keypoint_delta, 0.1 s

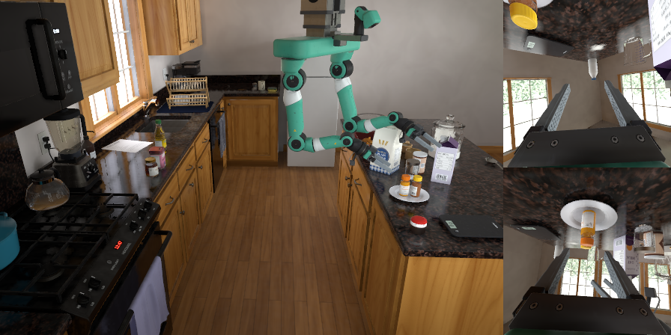R 643 720 1679, 83 53 -18, 21 0 98, 68. L 862 632 1706, 59 41 -70, 76 0 64, 68. Base. Camera 867, -1 39 92, 100 2 0

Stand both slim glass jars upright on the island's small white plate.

R476477505500499500500498500 L500500500500500500500500500
